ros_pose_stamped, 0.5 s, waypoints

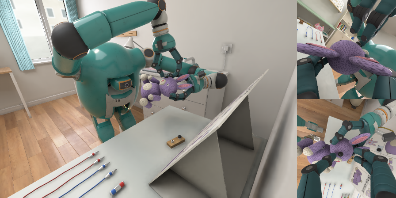R 445 77 239, 11 19 -97, 88 44 19, 44, tips 0 -34 146, 12 26 147, -12 26 147. L 442 84 177, -45 -89 0, -71 36 61, 81, tips 0 49 145, 12 -49 147, -12 -49 146. Base. Camera 855 -341 380, -74 54 -40, 61 79 -5
right_pose: {position: {x: 0.4445, y: 0.0774, z: 0.2391}, orientation: {x: -0.515, y: -0.850, z: -0.112, w: 0.001}}
right_gripper: {position: 0.0436}
right_thumb: {thumb_x: 0.0000, thumb_y: -0.0343, thumb_z: 0.1457}
right_index: {index_x: 0.0115, index_y: 0.0264, index_z: 0.1469}
right_middle: {middle_x: -0.0115, middle_y: 0.0262, middle_z: 0.1466}
left_pose: {position: {x: 0.4419, y: 0.0845, z: 0.1771}, orientation: {x: 0.545, y: -0.451, z: 0.156, w: 0.689}}
left_gripper: {position: 0.0808}
left_thumb: {thumb_x: 0.0000, thumb_y: 0.0488, thumb_z: 0.1454}
left_index: {index_x: 0.0115, index_y: -0.0493, index_z: 0.1467}
left_middle: {middle_x: -0.0115, middle_y: -0.0488, middle_z: 0.1463}
base: {forward: 0.0000, left: 0.0000, turn_left: 0.000}

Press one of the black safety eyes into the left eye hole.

right_pose: {position: {x: 0.4528, y: 0.0685, z: 0.2451}, orientation: {x: -0.530, y: -0.841, z: -0.109, w: -0.001}}
right_gripper: {position: 0.0381}
right_thumb: {thumb_x: 0.0000, thumb_y: -0.0283, thumb_z: 0.1457}
right_index: {index_x: 0.0115, index_y: 0.0273, index_z: 0.1468}
right_middle: {middle_x: -0.0115, middle_y: 0.0268, middle_z: 0.1465}
left_pose: {position: {x: 0.4331, y: 0.0862, z: 0.1771}, orientation: {x: 0.546, y: -0.450, z: 0.168, w: 0.686}}
left_gripper: {position: 0.0659}
left_thumb: {thumb_x: 0.0000, thumb_y: 0.0223, thumb_z: 0.1419}
left_index: {index_x: 0.0115, index_y: -0.0260, index_z: 0.1448}
left_middle: {middle_x: -0.0115, middle_y: -0.0264, middle_z: 0.1445}
base: {forward: -0.0005, left: -0.0004, turn_left: 0.000}
